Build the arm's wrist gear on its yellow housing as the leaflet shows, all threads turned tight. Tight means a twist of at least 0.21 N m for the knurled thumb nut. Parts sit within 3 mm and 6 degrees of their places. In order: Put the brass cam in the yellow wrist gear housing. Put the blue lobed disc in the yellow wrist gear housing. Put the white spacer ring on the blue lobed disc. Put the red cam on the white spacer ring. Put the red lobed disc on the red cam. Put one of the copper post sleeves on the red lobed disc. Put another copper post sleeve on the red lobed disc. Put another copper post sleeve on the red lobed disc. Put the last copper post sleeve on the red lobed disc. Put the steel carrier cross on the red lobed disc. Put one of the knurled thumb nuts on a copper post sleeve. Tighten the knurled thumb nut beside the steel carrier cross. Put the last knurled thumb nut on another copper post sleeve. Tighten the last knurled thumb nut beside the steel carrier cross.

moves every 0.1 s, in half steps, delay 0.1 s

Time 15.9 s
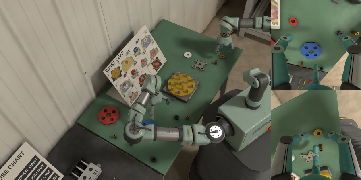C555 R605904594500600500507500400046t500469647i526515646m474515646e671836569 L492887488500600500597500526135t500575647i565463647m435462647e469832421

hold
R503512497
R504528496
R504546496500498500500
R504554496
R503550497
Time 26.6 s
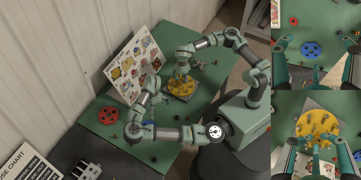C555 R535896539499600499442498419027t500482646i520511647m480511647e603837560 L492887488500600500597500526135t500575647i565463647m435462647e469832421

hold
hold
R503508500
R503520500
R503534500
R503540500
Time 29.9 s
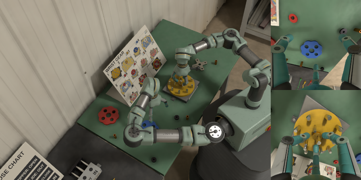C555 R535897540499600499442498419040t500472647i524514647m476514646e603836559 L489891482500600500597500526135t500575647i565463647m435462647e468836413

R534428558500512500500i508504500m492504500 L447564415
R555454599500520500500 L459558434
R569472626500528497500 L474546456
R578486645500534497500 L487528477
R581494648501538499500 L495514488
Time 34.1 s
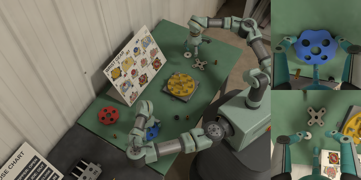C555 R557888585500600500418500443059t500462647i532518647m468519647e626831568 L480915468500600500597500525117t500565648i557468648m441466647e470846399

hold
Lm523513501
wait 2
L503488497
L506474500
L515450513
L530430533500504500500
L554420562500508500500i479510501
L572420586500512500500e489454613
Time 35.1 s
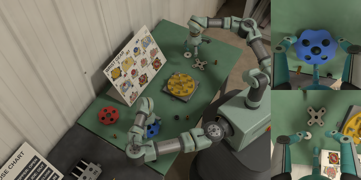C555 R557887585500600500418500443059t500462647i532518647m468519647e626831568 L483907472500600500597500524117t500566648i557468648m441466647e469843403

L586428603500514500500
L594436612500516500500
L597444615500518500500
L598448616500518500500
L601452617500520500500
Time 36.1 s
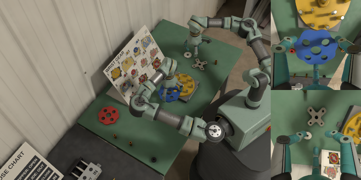C555 R557888585500600500418500443059t500462647i532518647m468519647e626831568 L518888518500600499600500500117t500566648i557468648m441467647e479828461

L598482614503514500500
L590494605501512501500
L568512581501510501500
L546524553
L524522527
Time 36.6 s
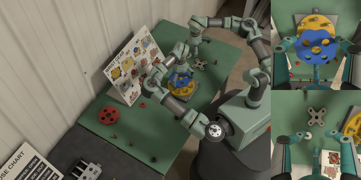C555 R558888585500600500418500443059t500462647i532518647m468519647e626831568 L534888538500600499600500492117t500566648i557468648m441467647e493827481

hold
hold
L501498499501500499500
hold
L500496497
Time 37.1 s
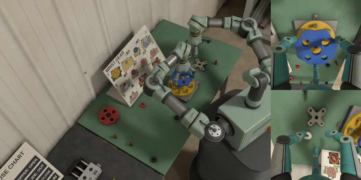C555 R558888585500600500418500443059t500462647i532518647m468519647e627831568 L535890539500600500600500491117t500566648i557468648m441467647e494829483

L500498497
L500508497501502499500
L500522497
L500538497
L500548497
L500548497
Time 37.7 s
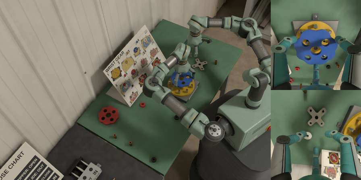C555 R558888585500600500418500443059t500462647i532518647m468519647e627831568 L535894539501600500600499491117t500566648i557468648m441467647e493832483

L500544497
L500532497
L501524499
L501514499501502501500
L501508499
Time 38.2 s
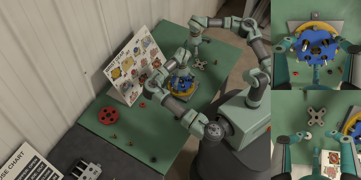C555 R558888585500600500418500443059t500462647i532518647m468519647e627831568 L535902539501600500600499490117t500565648i557467648m441467647e492837483

Lt499486501i479509501m523514502
L501500499500500500500
hold
hold
Lt499486501i481509501m525513501
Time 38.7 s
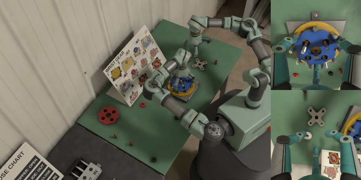C555 R558888585500600500418500443059t500462647i532518647m468519647e627831568 L535904539500600501599500490117t500566648i556467648m440467648e492837483

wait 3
L502496496
L500496494
Lt499486501i481510501m525512501
Lt499486501
L500496497t499486501
Lt499486501
Lt499486501
Lt499486501
L500498497t499486501
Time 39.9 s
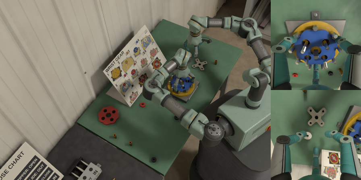C555 R558888585500600500418500443059t500462647i532518647m468519647e627831568 L535904539500600501599500490117t500566648i557468648m441466648e492837483

L500504497t499486501
L500508497t499486501
L500508497t499486501
L501506499t499493501i490505501m512507502
L501500499t500499500i500500501m500500501
Lt500501500i501499500m499499500
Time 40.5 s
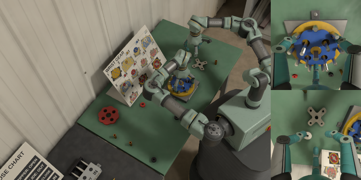C555 R558888585500600500418500443059t500462647i532518647m468519647e627831568 L535905539500600500599500490118t500566648i557467648m440466648e492838483

Lt500503500i502499500m498499500
Lt500504500i503498500m497499500
Lm498499500
L500498497
Li499501500
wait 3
L500496497
hold
hold
Lt500502500i501499500
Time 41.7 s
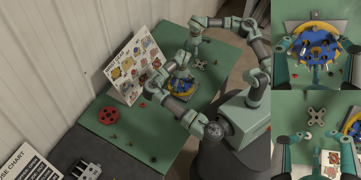C555 R558888585500600500418500443059t500462647i532518647m468519647e627831568 L534905539500600501599500490126t500571648i560466648m437464648e492838483

R500500500 L501494499i502498499m501500499
R497508511 L501472499t500502499i503498499m500499499
R489520526 L500444497
R481538547 L500414497i502499499
R474552564 L499400496t500495500i498501500m503502500
R473562571 L486412488500496500500t500487500i491505500m510506500e496454484
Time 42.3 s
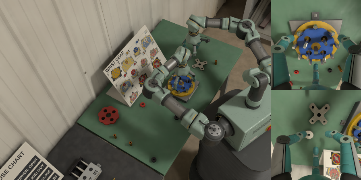C555 R555893592500600500418500443059t500462647i532518647m468519647e622834567 L534895539500600501599500490128t500572647i562464647m438464647e492831482

R474562567 L471434480500492500500i490506500m510506500
R479556551 L450458469500486500500t500492500i491505500m510506500
R487544533 L434474460500482500500t500496500i491505500m510506500
R494528517 L426484454500476500500t500497500i491505500m510506500
L423488451500474500500t500495500i491505500m510506500
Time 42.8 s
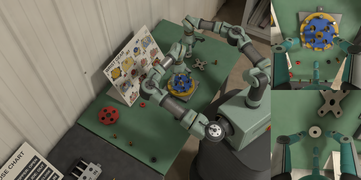C555 R551903602500600500418500443059t500462647i532518647m468519647e611841564 L525886534500600501600500499096t500559647i548472647m453473647e487827474

L423492451499470499500t500493500i491506500m510506500
L423494451497470500500t500491500i490506500m510506500
L420496451497468500500t500492500i490506500m511506500
L420496451499466501500t500492500i489506500m511506500
L420496451500466500500t500488500i490506500m505502500
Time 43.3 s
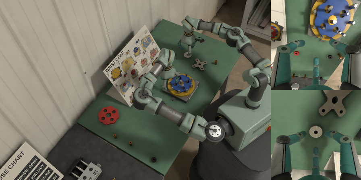C555 R550904602500600500418500443059t500462647i532518647m468519647e611842564 L510885524501600500598499519066t500547647i534481647m469482647e479827461

L422498452500466500500t500488500i495503500m504502500
L422498452500468500500t500488500i496502500
L422500452499468501500t500497499i493504498m507504498
L422500452499470501500t500497500i499501500m501501500
L422502452499472501500t500495499i495503499m505503499
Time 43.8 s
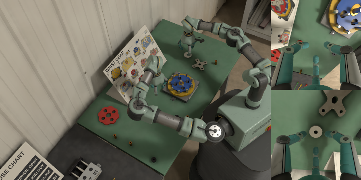C555 R550904602500600500418500443059t500462647i532518647m468519647e611842564 L494885515501600500591499541045t500534646i525486646m475485646e473828447

L426502454499476501500t500489497i491505496m509506496
L431506457500480500500t500499500i502499500m498499500
L446508465501484501500i505497501
L462510476
L479508486500494503500m497498501
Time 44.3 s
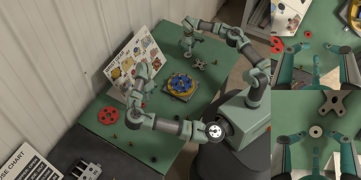C555 R550904602500600500418500443059t500462647i532518647m468519647e611842564 L481887507501600500585499552044t500531646i526485646m474485646e470830437

hold
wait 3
L503496497
hold
R504496496 L504496499
L504496499
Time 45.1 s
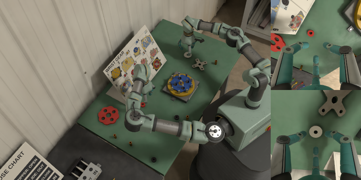C555 R550904602500600500418500443059t500462647i532518647m468519647e611842564 L480888507500600500584500554046t500531646i527485646m473485646e470830436

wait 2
R504512496
R506528497
R506548497
R506556497
R506552497
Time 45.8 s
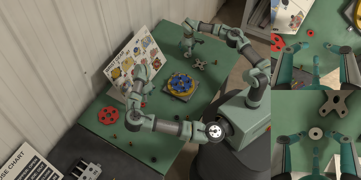C555 R551910602500600500418500443059t500462647i532518647m468519647e611845564 L480888507500600500584500553046t500531646i527485646m473485646e470830436

R506538497500500500500
R504526496
R503514497
R503508497
hold
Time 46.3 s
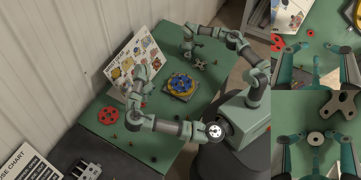C555 R551915602500600500418500443059t500462647i532518647m468519647e611849564 L480888507500600500584500553046t500531646i527485646m473485646e470830436

Ri500501500
Rt500504500i496499500m504498500
Rt500512500i490495500m510494500
R504504496t500503499i495498499m504498499
Rt500505499i492495498m508496498
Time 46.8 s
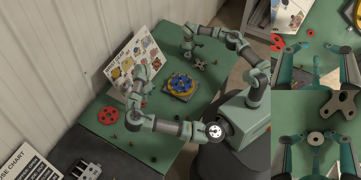C555 R550915602500600500418500443047t500469647i528516647m472516647e611849564 L480888507500600500584500554046t500531646i527485646m473485646e470830437

Rt500504499i493496498m507496498
Ri493496498
Rt500505499
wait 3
R504490499
R503474494
R498448480500502500500
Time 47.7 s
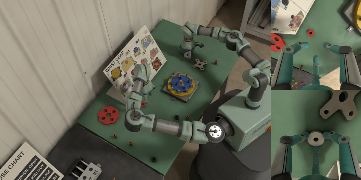C555 R551915602500600500418500443046t500470646i527515646m473515646e611848564 L480888507500600500584500553046t500531646i527485646m473485646e470830437

R494424457500504500500
R484412423500506500500
R475412393500508500500
R468420370500510500500
R464426357500512500500
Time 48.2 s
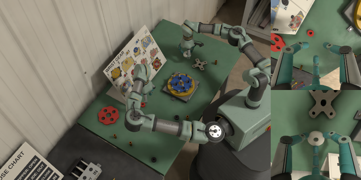C555 R547901590500600501416500446046t500470646i527515646m473515646e614838565 L480888507500600500584500553046t500531646i527485646m473485646e470830436

R462434351497512500500
R460440347497512500500
R460446347497512500500
R462454345500512500500
R463468350500510500500
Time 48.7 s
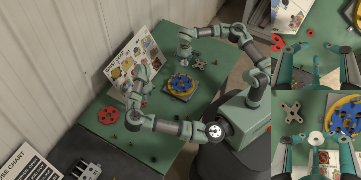C555 R540890561500600500412500453046t500470646i527515646m473515646e609832562 L480888507500600500584500554046t500531646i527485646m473485646e470830437

R465484361500508500500
R475506393i493497499m507497498
R484520428499504501500
R492522461
hold
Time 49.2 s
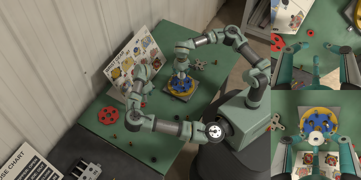C555 R534889539500600501409500457045t500470646i527515647m473515646e601833558 L480888506500600500584500553046t500531646i527485646m473485646e470830437

hold
hold
hold
hold
hold
R504498502
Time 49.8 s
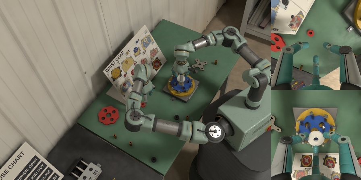C555 R533890537500600500409500458045t500470646i527515647m473515646e601833558 L480888507500600500584500553046t500531646i527485646m473485646e470830437

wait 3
R503498500
hold
hold
R504512502497500500500
R504526502496500501500i492497498
R504532502
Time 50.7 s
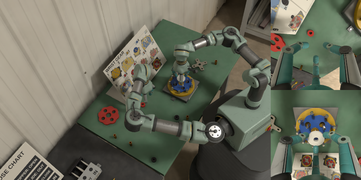C555 R533891538500600499409500458045t500470646i527515647m473515646e601835558 L480888507500600500584500554046t500531646i527485646m473485646e470830437

R504526502
R503518500
R504510499
hold
R504502499
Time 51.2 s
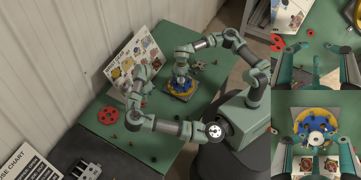C555 R534896538499600498409499458045t500470646i526516647m473515646e602838559 L480888507500600500584500553046t500531646i527485646m473485646e470830437

hold
hold
hold
R503512497
R503526497
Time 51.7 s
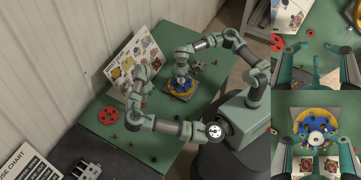C555 R534897538499600498409499458045t500470646i526516647m473515646e602838559 L480888507500600500584500554046t500531646i527485646m473485646e470830437

R504534499
R503532500i494495498
R504524499
R503516497t500503499i495496498m506498498
Rt500501500i498499500m502499500
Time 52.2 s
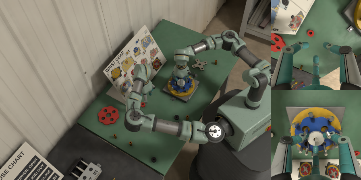C555 R534902538500600498409499458045t500470646i526516647m473515646e602842559 L480888507500600500584500553046t500531646i527485646m473485646e470830437

Rt500499500i500501500m499500500
R504500499t500498500i502501500m498501500
Rt500497500i503502500m497502500
Rt500496500i503502500m497502500
Ri503501500m497502500
Rt500496500i503501500m497502500
Rm497502501
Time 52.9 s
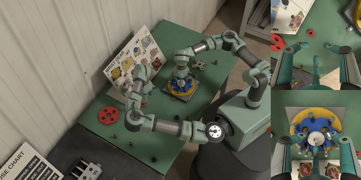C555 R534903538499600498409499458054t500465646i529519647m470517646e602842559 L480888507500600500584500554046t500531646i527485646m473485646e470830437

Ri503500500
Rt500498501
R501498499m497502501
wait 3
R504476499 L496514501
R504452499 L486532505
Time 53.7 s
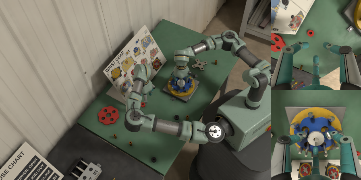C555 R534903538500600498409499458057t500464647i531519647m468518647e602842559 L480888507500600500585500553046t500531646i527485646m473485646e470830437

R504424499t500501500m501500500 L474562510
R507410496t500504500i498497500m504498500 L467580511
R530418491500492500500t500512500i490493500m511494500e520456504 L470576511500500500500
R559434484500484500500t500512500m511494500 L477560507
R596458475500470500500t500508500i490494500m511494500 L488536505
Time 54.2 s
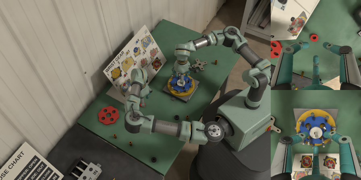C555 R537888537499600498411499455040t500474647i524514647m475514647e604833560 L474901509500600500585500553046t500531646i527485646m473485646e469837438

R623472469501458501500t500505500i495497500m505497500
R640484464503448500500t500502499i499499499m502499499
R646490462501442499500t500506498i495497497m506497497
R648496460501438499500t500501500i499500500m501499500
R648498460500438497500t500502499i496498499m504498499
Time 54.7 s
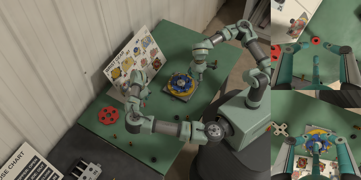C555 R562885531499600499430499428024t500480646i518510645m483510645e623831567 L473904509500600500584500553046t500531646i527485646m473485646e469839439

R642502463501444499500t500503499i495497499m505497498
R632506467500452497500t500499501i500500501m499501501
R607512472500464497500
R579514480499476499500m496502502
R547512487
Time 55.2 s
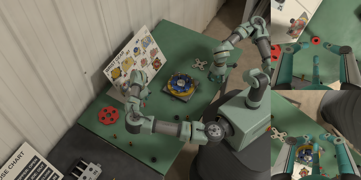C555 R586887525500600500455500411025t500479647i517510646m483510647e639831570 L473904509500600500584500554046t500531646i527485646m473485646e469839439

Ri501500500
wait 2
R503498497
hold
L503498497
L503512497
